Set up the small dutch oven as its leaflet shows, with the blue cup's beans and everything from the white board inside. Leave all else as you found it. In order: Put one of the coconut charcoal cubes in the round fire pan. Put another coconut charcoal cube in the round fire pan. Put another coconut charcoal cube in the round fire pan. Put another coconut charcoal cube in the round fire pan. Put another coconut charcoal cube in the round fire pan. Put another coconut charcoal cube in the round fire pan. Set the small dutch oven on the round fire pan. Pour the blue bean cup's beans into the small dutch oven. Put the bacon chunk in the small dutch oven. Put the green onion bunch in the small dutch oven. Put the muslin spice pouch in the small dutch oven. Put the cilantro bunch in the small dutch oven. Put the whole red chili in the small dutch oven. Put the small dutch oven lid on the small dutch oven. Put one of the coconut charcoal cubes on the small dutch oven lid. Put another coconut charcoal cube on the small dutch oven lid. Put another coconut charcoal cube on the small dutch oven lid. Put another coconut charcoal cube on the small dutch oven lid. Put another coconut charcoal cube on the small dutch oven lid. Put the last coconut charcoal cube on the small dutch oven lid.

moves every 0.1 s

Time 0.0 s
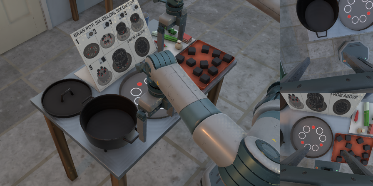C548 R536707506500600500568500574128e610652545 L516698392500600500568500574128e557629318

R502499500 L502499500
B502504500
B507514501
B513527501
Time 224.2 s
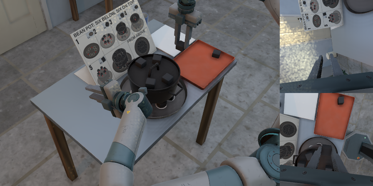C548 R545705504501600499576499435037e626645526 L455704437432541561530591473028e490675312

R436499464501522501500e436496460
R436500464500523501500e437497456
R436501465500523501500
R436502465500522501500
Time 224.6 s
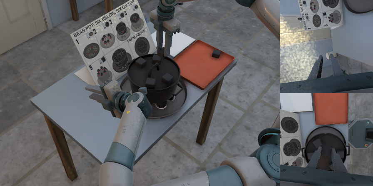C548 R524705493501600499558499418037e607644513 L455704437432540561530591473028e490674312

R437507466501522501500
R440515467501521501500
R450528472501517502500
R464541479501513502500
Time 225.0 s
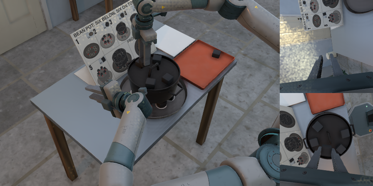C548 R505709482501600499538499407037e589648496 L455704437432541561530591473028e490674312

R479543488
R491538495500504501500
R497525499
hold
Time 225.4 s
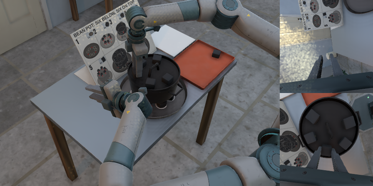C548 R499721479500600500531500405037e584655493 L455704437432541561530591473028e490674312

hold
R502501499
hold
hold
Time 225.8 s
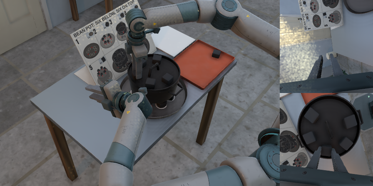C548 R499723479500600500531500405037e584656493 L455704437432540561530591473028e490674312

hold
hold
R502500500500500500517
hold
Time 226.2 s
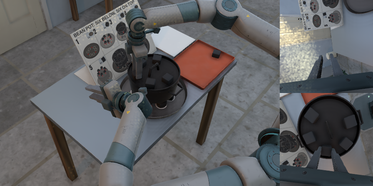C548 R499723479500600500531500405037e584656493 L455704437432540561530591473028e490674312

hold
hold
R502497500
R502488500
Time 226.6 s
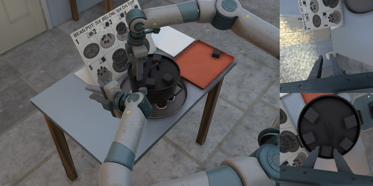C548 R499723479500600500531500405054e584656493 L455704437432541561530591473028e490674312

R503477501
R513468508500498500500
R527464517500496500500
R542470528500494500500
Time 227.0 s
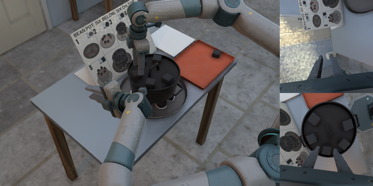C548 R502715481500600500533500406054e587652495 L455704437432540561530591473028e490674312

R553479536500492500500
R559488540500491500500e551487548
R561494540500490500500
R562497540500490500500
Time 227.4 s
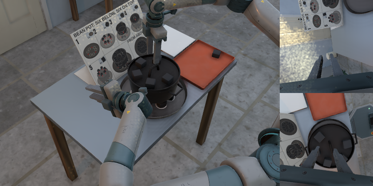C548 R516710491499600500540501408054e602646510 L455704437432540561530591473028e490675312

R562499540499490499500
R563499541499491499500
R562499542499491499500
R562499542500490499500
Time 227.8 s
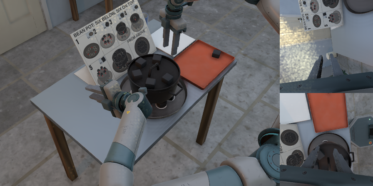C548 R537710506499600500551500414054e621646524 L455704437432540561530591473028e490675312

R562500541500490499500e559506529
R562503541500489499500e559507526
R562506541500489499500e559509523
R561511540500489499500
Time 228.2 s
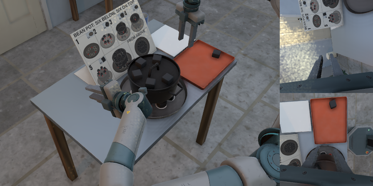C548 R556711519499600500560500420054e641648533 L455704437432540561530591473028e490675312

R560516540500488499500
R559522539500487500500
R557528537500486500500
R555533536500485500500
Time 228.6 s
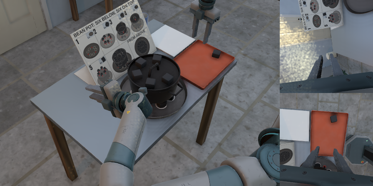C548 R572716530499600500569500428054e660655539 L455704437432541561530591473028e490675312

R552537534500484499500e549527509
R550541533500484499500e546526506
R548544531500484499500e544526504
R546545530500484500500e542526502
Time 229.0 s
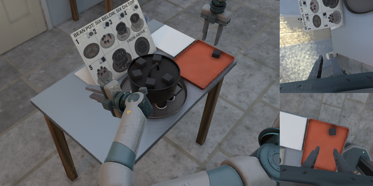C548 R590729542500600500582500443054e675663542 L455704437432540561530591473028e490675312

R543544528500485500500
R536537523500487500500
R528529518500490500500
R518517511501493500500
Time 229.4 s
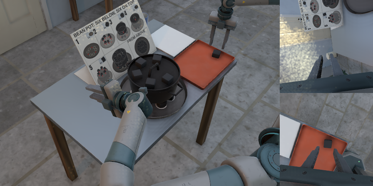C548 R602742551500600499590500456054e687671542 L455704437432541561530591473028e490675312

hold
R504502501
hold
hold
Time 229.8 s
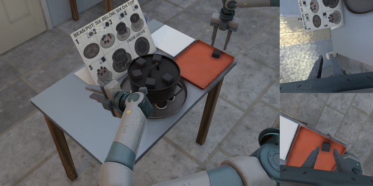C548 R604744552500600500591500459054e689672542 L455704437432540561530591473028e490675312

R500508500
R500516500500501499500
R499525500
R499529499
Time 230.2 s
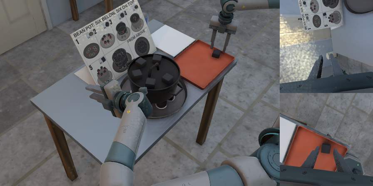C548 R604750552501600500591500458054e688673542 L455704437432541561530591473028e490675312

R500527499
R501522499
R501513499500500501500
hold
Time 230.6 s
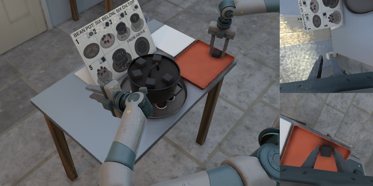C548 R604756552501600500591499458054e687676542 L455704437432541561530591473028e490675312

hold
hold
hold
R500499500500500500460
R500499500500500500460
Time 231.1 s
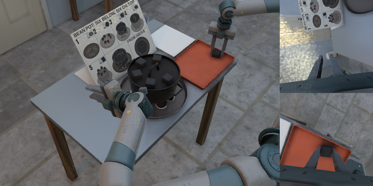C548 R604757552500600500591500458037e687677542 L455704437432540561530591473028e490675312

R500499499500500500460
R500499499500500500490
R501493499500500500490
R501482499500500500490
R498466498500501500500
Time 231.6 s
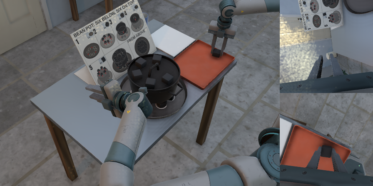C548 R604754552500600500591500458037e687676542 L455704437432541561530591473028e490675312

R495451494500503500500e493480499
R488441488500507500500e487474499
R480438481500512500500e479470499
R472440474500516500500e471470499
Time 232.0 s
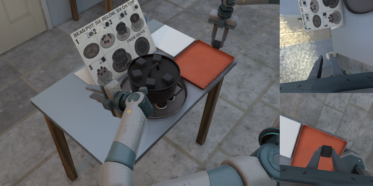C548 R600739550500600500588500452037e685669542 L455704437432540561530591473028e490675312

R466444468500519500500e464469498
R461449464500520500500
R457454460500520500500
R455460458500520500500
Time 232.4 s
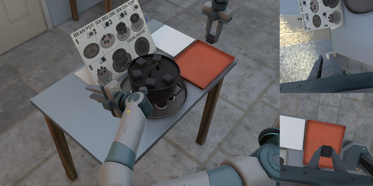C548 R587721538500600500574500433037e674660541 L455704437432541561530591473028e490675312

R452466455500519500500
R450473454500519500500e444474489
R448480452500517500500e442476486
R447487451500516501500e440480484
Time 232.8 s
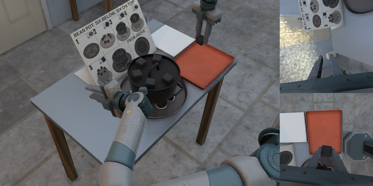C548 R571713523501600500559500419037e657651538 L455704437432540561530591473028e490675312

R446492451500515501500e440484482
R446495451500514501500e439488480
R446498450500514501500e438490477
R446501450500514501500e438493474
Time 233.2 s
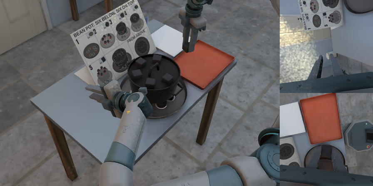C548 R554712508501600500546500411037e638646531 L455704437432541561530591473028e490675312

R446505451500514501500e439496472
R451513455500512501500e444501473
R459524461500510501500
R471531472500507501500
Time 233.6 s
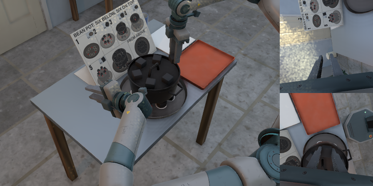C548 R538716494501600501534500406037e620645523 L455704437432541561530591473028e490675312

R484533484
R494525493
R499515498
hold
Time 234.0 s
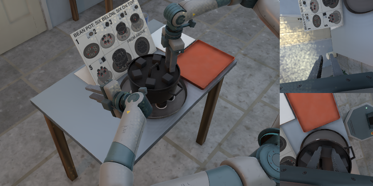C548 R535724491500600500531500405037e615650522 L455704437432541561530591473028e490675312

hold
hold
hold
hold
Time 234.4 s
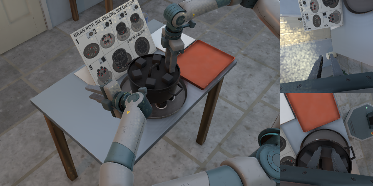C548 R535725491500600500531500405037e615650522 L455704437432540561530591473028e490675312

hold
R502499500
R502499501
hold
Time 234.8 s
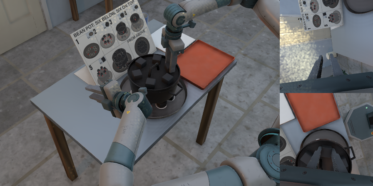C548 R535725491500600500531500405037e615650522 L455704437432541561530591473028e490675312

R502499501
hold
hold
hold
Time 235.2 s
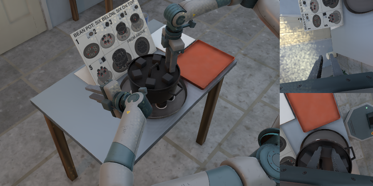C548 R536725491500600500531500405037e615650522 L455704437432541561530591473028e490675312

hold
hold
R502499500500500500517
hold
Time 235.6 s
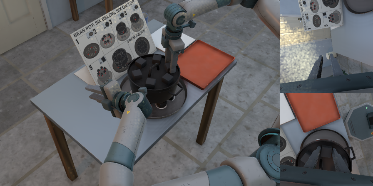C548 R536725491500600500531500405054e615650522 L455704437432541561530591473028e490675312

hold
hold
R501498500
R501490500
R502479501
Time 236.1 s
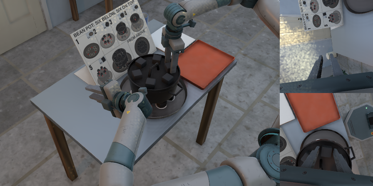C548 R536723491500600500531500405054e615650522 L455704437432541561530591473028e490675312

R506466505
R513458511
R523460522
R533467533
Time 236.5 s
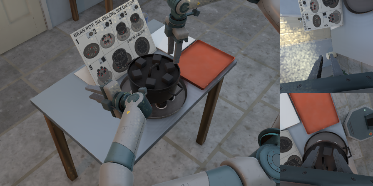C548 R539712495500600501531501405054e619645522 L455704437432540561530591473028e490675312

R540478541e543493519
R544485545
R544490544
R541493541
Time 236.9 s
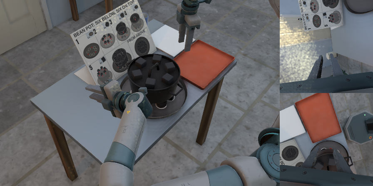C548 R551707508500600500531500405054e634643529 L455704437432540561530591473028e490674312

R534495534
R526496526
R517497516
hold
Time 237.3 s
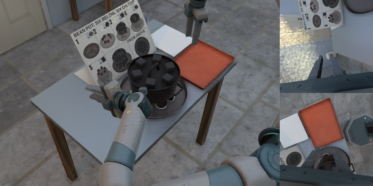C548 R560706517500600500531500405054e643645533 L455704437432540561530591473028e490674312

R504499503
hold
hold
hold
hold
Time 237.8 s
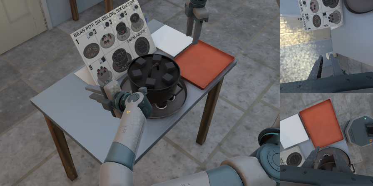C548 R560706518500600500531500405054e644645533 L455704437432541561530591473028e490674312

hold
hold
hold
hold
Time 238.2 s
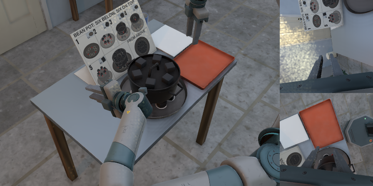C548 R560706518500600500531500405054e644645533 L455704437432541561530591473028e490674312

hold
hold
hold
hold
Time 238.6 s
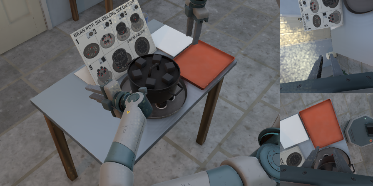C548 R560706518500600500531500405054e644645533 L455704437432540561530591473028e490674312

done
